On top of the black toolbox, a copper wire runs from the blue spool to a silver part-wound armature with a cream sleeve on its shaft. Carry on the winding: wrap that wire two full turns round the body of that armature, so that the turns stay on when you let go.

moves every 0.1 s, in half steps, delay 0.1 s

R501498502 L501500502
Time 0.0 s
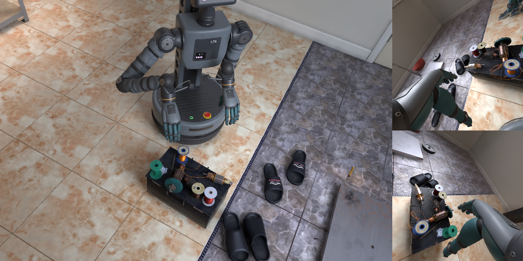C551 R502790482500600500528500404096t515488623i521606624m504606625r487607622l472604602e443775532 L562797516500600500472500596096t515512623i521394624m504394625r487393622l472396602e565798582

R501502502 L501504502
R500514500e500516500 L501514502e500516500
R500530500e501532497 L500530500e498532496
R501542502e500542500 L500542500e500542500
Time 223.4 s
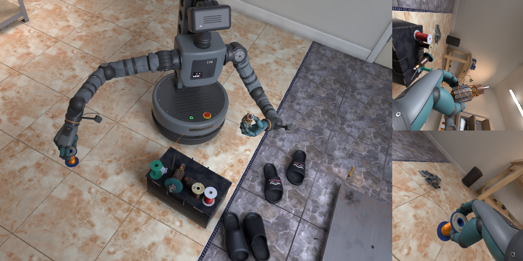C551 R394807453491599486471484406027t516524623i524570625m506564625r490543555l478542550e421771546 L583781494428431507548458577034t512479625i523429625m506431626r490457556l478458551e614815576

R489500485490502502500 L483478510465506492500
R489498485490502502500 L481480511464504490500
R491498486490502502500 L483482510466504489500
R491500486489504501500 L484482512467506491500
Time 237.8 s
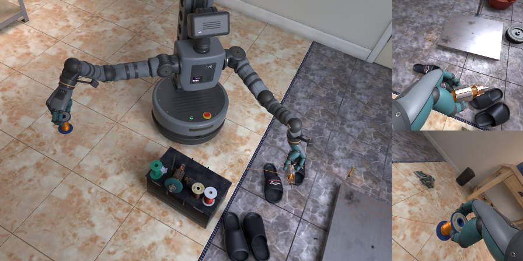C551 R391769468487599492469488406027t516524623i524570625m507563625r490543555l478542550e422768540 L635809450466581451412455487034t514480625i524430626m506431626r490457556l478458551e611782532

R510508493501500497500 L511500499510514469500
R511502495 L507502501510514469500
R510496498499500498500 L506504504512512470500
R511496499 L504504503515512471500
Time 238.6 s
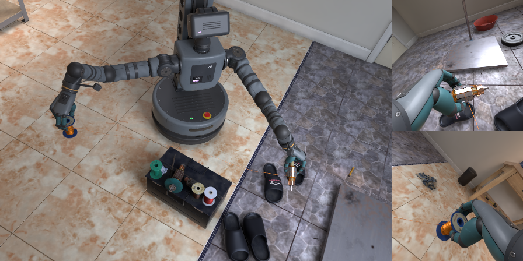C551 R395771466490599492468489406027t516524623i524570625m507563625r490543555l478542550e422769539 L639812451498597475400499503034t514480625i524430626m506432626r490457556l478458551e607782530

R508494498 L500500504517516474500
R508494498497500499500 L500500504518516474500
R508494498 L501498506519516475500
R505496497497500499500 L499498507520518477500
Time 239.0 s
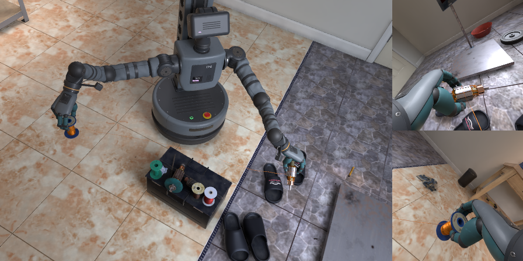C551 R397770465491599491469488406027t516524623i524570625m507563625r490543555l478542550e422768539 L639813452516598488403518516034t514480625i524430626m506432626r490457556l478458551e606783529

R504496498497500499500 L498496505518518478500
R504496498497500499500 L496498506518520478500
R501494497497500499500 L495496504521520479500
R500494496497502499500 L495496504522520481500
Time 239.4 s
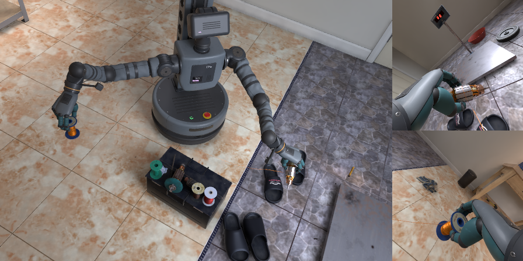C551 R398770464492599489469487406027t516524623i524570625m507563625r490543555l478542550e422768539 L639813454531595500411529534034t514480625i524430626m507432626r490457556l478458551e606785529

R498494496496502500500 L493494503521522483500
R498494496496502500500 L493496503521522483500
R496496495496502500500 L490498502522524485500
R495496494496502502500 L488498503523524487500
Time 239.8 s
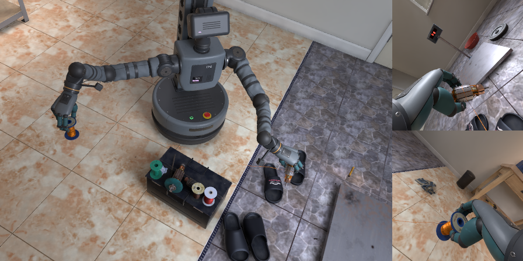C551 R397769462493599486467484407027t516524623i524570625m507563625r490543555l478542550e422768539 L638812454546588511424533556034t514480625i524430626m507432626r490457556l478458551e606786530

R495496494496502502500 L488498503521524488500e511500504
R493496494494502501500 L488498503521524488500e512498506
R493496494494504501500 L488498503522524490500
R493496494495504503500 L486496502523526492500
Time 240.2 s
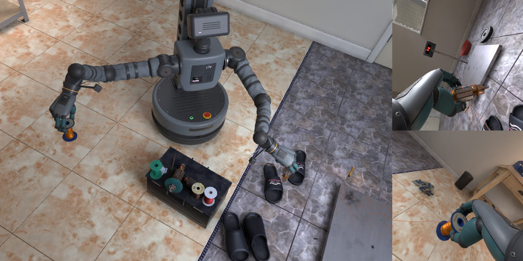C551 R396769460492598483466481408027t516524623i524570625m507563625r490543555l478542550e422768539 L635812455555582515437529572034t515480625i524430626m507432626r490457556l478458551e608786531

R490498494496504502500 L486498504523528492500
R489498492496504500500 L485498505521528492500
R489498492495504503500 L485498505522528494500
R488500493495504503500 L485496505522528496500
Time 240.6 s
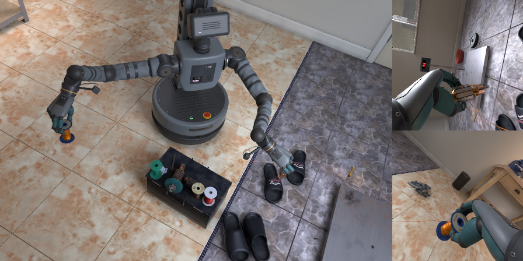C551 R394769458491598480463478410027t515524623i524570625m507563625r490543555l478542550e422767539 L632812455563576517455518587034t516480625i524430626m507432626r490457556l478458551e610786532

R488502493494504501500 L483496506521528497500
R488502493494504501500 L484496508520528500500
R487504491495504503500 L485496510521528501500
R487504491496504502500 L483494510521530501500
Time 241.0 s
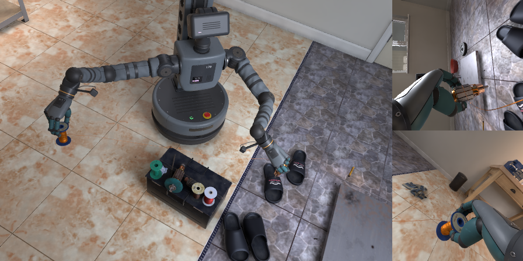C551 R391770456489597477461474412027t515524623i524570625m507563625r490543555l478542550e422768539 L628812456568572515475504597034t516480625i524429626m507432626r490457556l478458551e613786534

R487504491496504502500 L482492513519530502500
R487504491495504503500 L482490513519530502500
R487506491495504503500 L483488515518530505500
R486506489495504503500 L484488517517530508500
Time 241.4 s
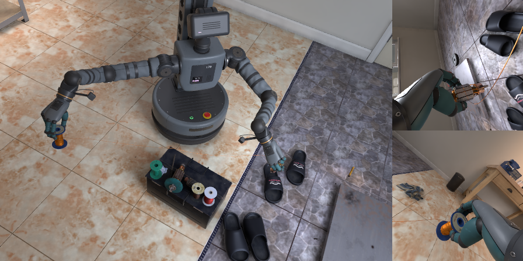C551 R388771453487596474459471414027t515524623i524570625m507563625r490543555l478542550e422768539 L624811458570571510498489599034t517480625i524429626m507432626r490457556l478458551e617785537

R489504492495504503500 L487490515514526507500
R493502494 L490490511509518505500
R496502497498502501500 L494492507504510503500e509490505
hold
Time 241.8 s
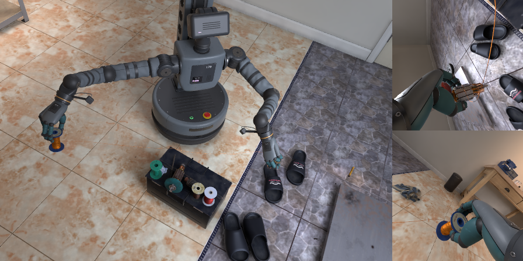C551 R386773451486595472457469415027t515524623i524570625m507563625r490543555l478542550e423768539 L621809461569573505515480597034t517480625i524429626m507432626r490457556l478458551e620784539

hold
hold
R500498500497500499500 L502498508506504504500
R498498496493500499500 L499498516512510506500
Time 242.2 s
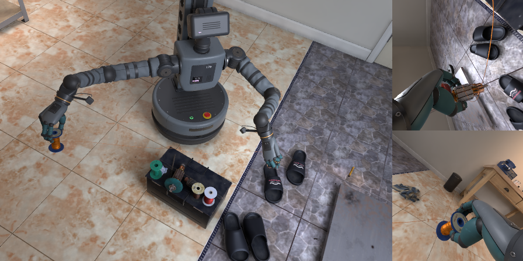C551 R386773450485595472457468416027t515524623i524570625m507563625r490543555l478542550e423768539 L621809461568573504516479597034t517480625i524429626m507432626r490457556l478458551e620783539

R495502494491500500500 L495494522516518506500
R492502493491502500500 L490492529520524508500
R491504491490502498500 L488492530519528511500
R490504489488502499500t502526493 L485490529517530512500
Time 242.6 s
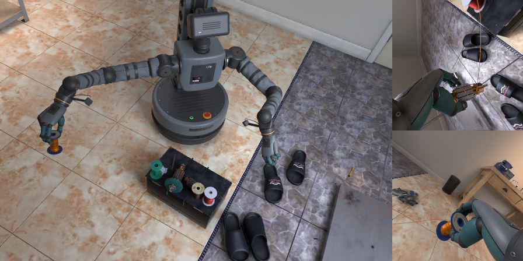C551 R384774448486593466456463418027t515524623i524570625m507563625r490543555l478542550e422770539 L619809466565576504531469590034t518480625i524429626m507432626r490457556l478458551e622782541

R489506490489504501500 L481488531516530515500
R489504492489504501500 L481486531514530515500
R489504490489502501500 L480488532513530518500
R487506491489504501500 L478488533511528519500
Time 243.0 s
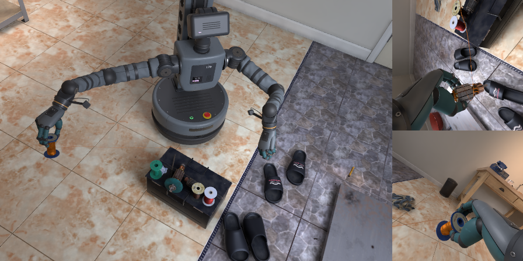C551 R382775445486590459454457422027t516524623i524570625m507563625r490543555l478542550e423772539 L614807472557582499553464577034t518479625i524428626m506432626r490457556l478458551e626781544

R487506491491504500500 L479486534511528519500
R489506490491504500500 L477486535510528522500
R488506488489504501500 L474488534509526524500
R486508489489504501500 L475488536510526526500
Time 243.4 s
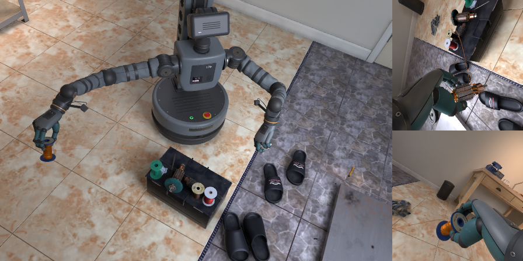C551 R379777442485587453452452426027t516524623i524570625m507563625r490543555l478542550e423773539 L609805479543590495573469561034t518479625i524428626m506432626r490457556l478458551e628781548

R486506489489504501500 L473486537508524527500
R488504488489504501500 L473486537507522530500
R487506491490506502500 L471486538507522530500
R485506492489506501500 L470486539509520529500
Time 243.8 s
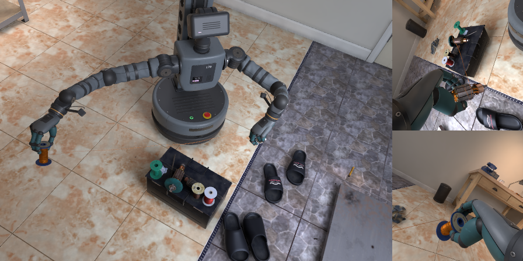C551 R376779439483583447450447432027t516524623i524570625m507563625r490543555l478542550e423772539 L602803486523597494587482546034t518479625i524428626m506432626r490457556l478458551e630783551

R485506492489506501500 L470486539510520531500
R485504492490506502500 L470484539508520531500
R486504493492506502500 L470482539508518531500
R487502495492506502500 L468482540511516532500
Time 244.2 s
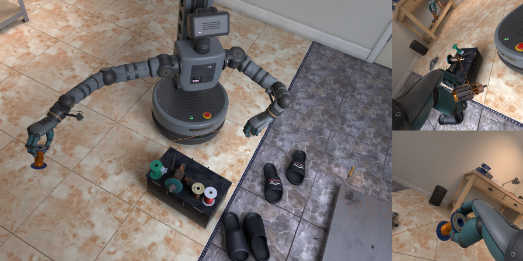C551 R372781436480579442447441438027t516524623i524570625m507563625r490543555l478542550e423770538 L593800495498600498595502531034t518479625i524428626m506432626r490457556l478458551e631787554

R485502496490506502500 L469480537514514533500
R485500496489504501500 L471480536515512533500
R486498498491506500500 L470478534515512533500e498512505
R488496499492506502500 L472476533518510533500
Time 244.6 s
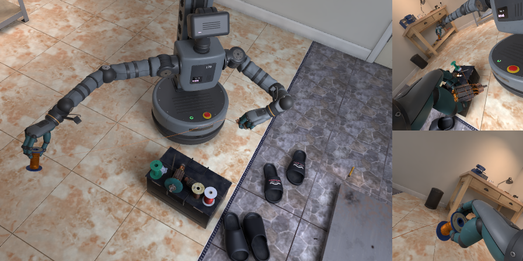C551 R369782434478575438446437444027t516524623i524570625m507563625r490543555l478542550e423766537 L586797502478597507595520524034t518479625i524429626m506432626r490457556l478458551e631789555

R490498498494504501500 L476476529520508533500
R492498497494504501500 L479476526521506530500
R496496500 L485480520518504525500
R496496502496502500500 L491484513515502517500
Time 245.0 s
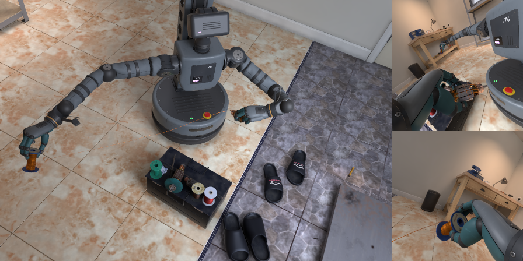C551 R367782433475572435445434449027t516524623i524570625m507563625r490543555l478542550e424763535 L580792508458588521590537523034t517480625i524429626m506432626r490457556l478458551e630792556

L494490507509502509500
hold
L501496502
hold
L501496502501500502500
R498494505 L498496505506500504500
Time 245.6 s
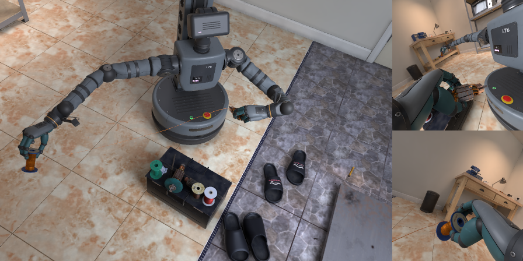C551 R367781433475571434444434450027t516524623i524570625m507563625r490543555l478542550e424763535 L579791509454585526588541524034t517480625i524429626m506432626r490457556l478458551e629794555

R496494506 L496496511514502507500
R494492507498502501500 L491496513523502511500
R494490507 L490496516531502514500
R494492507499504498500 L490494516534502515500
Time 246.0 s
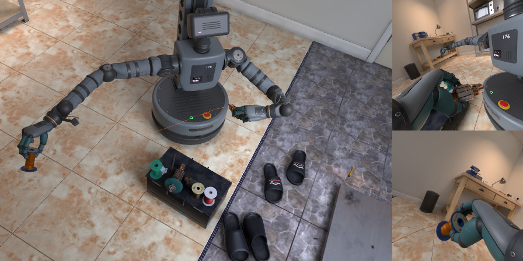C551 R366781434474571434444434451027t516524623i524570625m507563625r490543555l478542550e424763535 L577791511450579534586543528034t517480625i524429626m506432626r490457556l478458551e629795555

R493490508 L491490513534502515500
R494492510498502501500 L491490513533502513500
R494492510498502501500 L492488511531504514500
R495494509 L493486508532504516500
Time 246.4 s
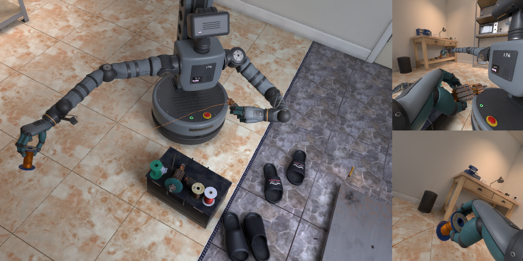C551 R364780435474570434443433452027t516524623i524570625m507563625r490543555l478542550e424763536 L574789515442562553582543538034t517480625i524429626m506432626r490457556l478458551e627797555

R494494507500502500500 L494486507534502515500
R495496509 L496486506534502515500
R495496509500502500500 L497484504533502513500
R495498509 L497482499533502513500e496506500
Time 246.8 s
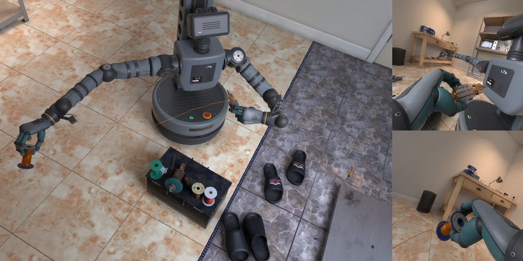C551 R363779436473570434442434453027t516524623i524570625m507563625r490543555l478542550e424764536 L573785517438540567578542547034t517480625i524429626m506432626r490457556l478458551e625800555

R497498508502502499500 L500482496532502516500e497504499
R497500508 L502482495532502516500
R499498507502502499500 L504480494532502516500
R500500509502502499500 L504480489534500515500e487518500
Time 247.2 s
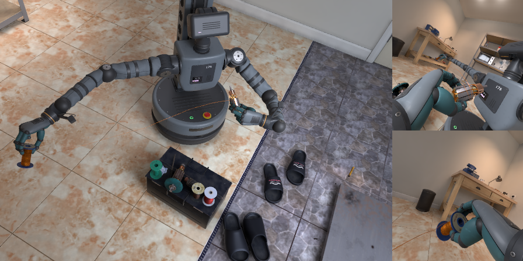C551 R362780437473571435441435453027t516524623i524570625m507563625r490543555l478542550e424764536 L572781516436516575574538556034t517480625i524429626m506432626r490457556l478458551e624802555

R502500508502502499500 L507482486534500515500e482524500
R503502507504502498500 L508482485532500516500e479524499
R504500505504500498500 L511480481531498514500e480524500
R506500504504498500500 L512482479531498514500e480522500
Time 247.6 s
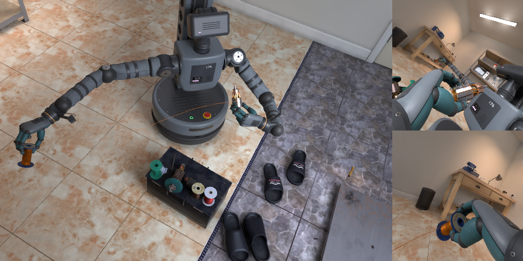C551 R362781438473573437440436452027t516524623i524570625m507563625r490543555l478542550e423766537 L573776513436489576570531564034t516480625i524429626m506432626r490457556l478458551e621806555

R509502505506500499500 L516484477532498516500e480522500
R511500504506500499500 L519486475532496516500e481522502
R512500503504498500500 L520488473532496516500e482520504
R514500502504496498500 L523492469534496515500e482518504
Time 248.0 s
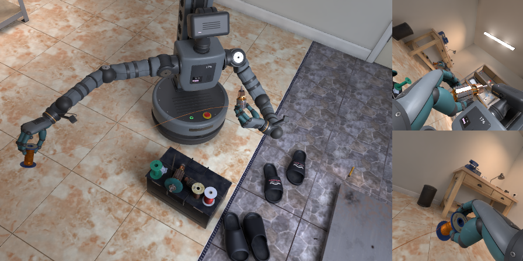C551 R364781438474576440440439449027t516524623i524570625m507563625r490543555l478542550e423766537 L577772507437464569566522572034t516479625i524429626m506432626r490457556l478458551e617811556

R516498501505496497500m499489496 L525494468533494513500e482518504
R518496500506496499500 L527496467531492514500e485516505
R520494500507496501500 L528500467531492514500e486514504
R522494500506496499500 L532504465533492513500e486514504
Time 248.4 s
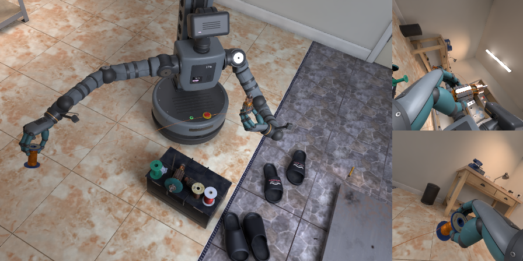C551 R367782438476579443441442444027t516524623i524570625m506563625r490543555l478542550e423768538 L582770499440442554561510579034t516479625i524429626m506432626r490457556l478458551e613815557

R522490500506496499500 L532506465532492511500e488512503
R522490500509494500500 L532508465534492511500e492512502
R525486501509494500500 L534510464534492511500e491510504
R526486503507494501500 L534510464533492509500e489508501
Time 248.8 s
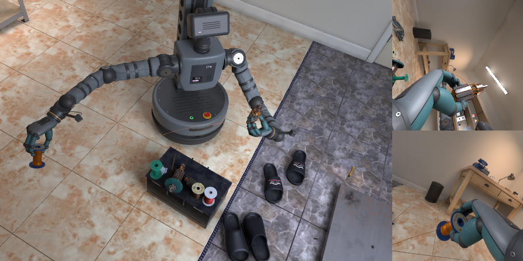C551 R372780437478582447443445439027t516524623i524570625m506563625r490543555l478542550e423767538 L589771490443425534556495583034t516479625i524429626m506432626r490457556l478458551e611818558

R526484503507494501500 L536512463533492509500e488508499
R527484505509492500500 L536514463533492509500e496504500
R529478506510492502500 L537516462534492506500e506498504
R530478508508492503500 L538514464533490504500e517492508
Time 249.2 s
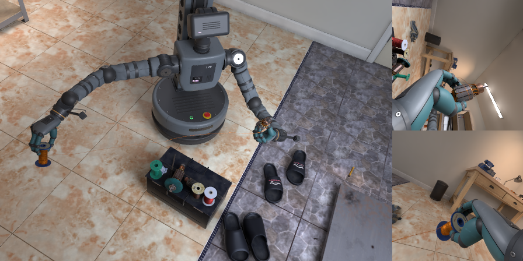C551 R377778438481585451446449433027t516524623i524570625m506563625r490543555l478542550e423767538 L597774481448415510552477582034t516479625i524429626m506432626r490457556l478458551e609819558

R530478508507492501500 L538514464533490504500
R531476510507490501500 L537516465534490502500
R532470511508490503500 L537516465535490499500
R531468514508490503500 L536516468534492497500
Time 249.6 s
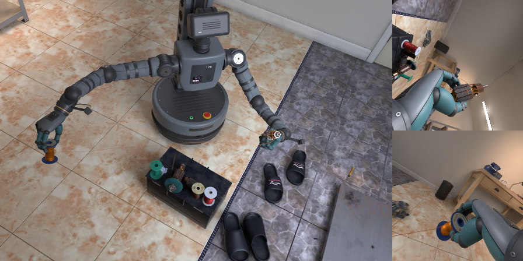C551 R384774439483588455452453426027t516524623i524570625m506563625r490543555l478542550e423767538 L606779472451415484548458577034t516479625i524429626m506432626r490457556l478458551e613817560

R531466514506490504500 L534516468533492495500
R534466515504488505500 L532514469533492491500
R534464515504488505500 L533514471532490489500
R534462515503488505500 L531514472532488487500
